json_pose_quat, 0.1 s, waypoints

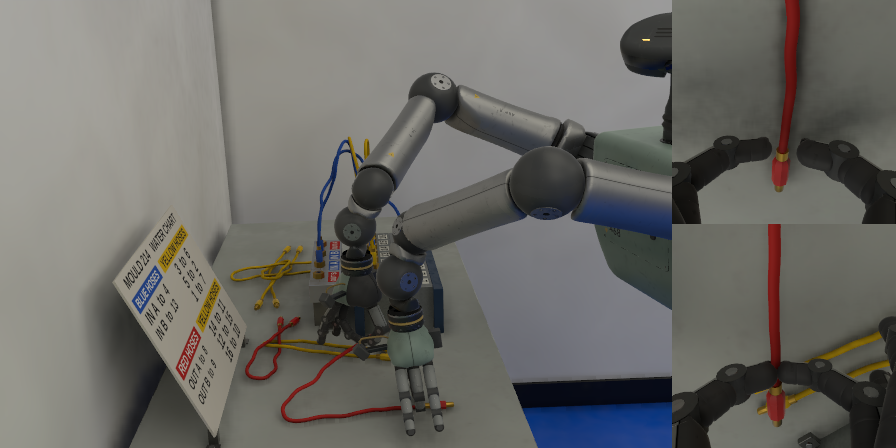R 588 -180 53, 0 0 -100, 61 -79 0, 0, tips 0 -14 130, 23 78 145, 0 3 132, -23 77 145. L 533 2 11, -10 7 -99, -22 -97 -5, 17, tips 0 18 129, 23 -102 129, 0 -16 130, -23 -103 129. Base. Camera 919 1176 726, -20 -93 -30, -97 23 -5
{"right": {"position": [0.588, -0.180, 0.053], "rotation": [0.002, 0.946, 0.324, 0.001], "gripper": 0.000, "thumb": [0.000, -0.014, 0.130], "index": [0.023, 0.078, 0.145], "middle": [0.000, 0.003, 0.132], "ring": [-0.023, 0.077, 0.145]}, "left": {"position": [0.533, 0.002, 0.011], "rotation": [0.030, -0.992, 0.111, 0.053], "gripper": 0.017, "thumb": [0.000, 0.018, 0.129], "index": [0.023, -0.102, 0.129], "middle": [0.000, -0.016, 0.130], "ring": [-0.023, -0.103, 0.129]}, "base": [0.000, 0.000, 0.000]}

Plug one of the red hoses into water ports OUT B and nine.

{"right": {"rotation": [0.001, 0.947, 0.321, -0.001], "gripper": 0.001, "thumb": [0.000, -0.003, 0.123], "index": [0.023, 0.078, 0.146], "middle": [0.000, -0.013, 0.121]}, "left": {"position": [0.533, 0.001, -0.002], "rotation": [0.029, -0.992, 0.110, 0.051], "gripper": 0.015, "thumb": [0.000, 0.017, 0.129], "index": [0.023, -0.102, 0.130], "middle": [0.000, -0.015, 0.130]}, "base": [0.000, 0.000, -0.001]}
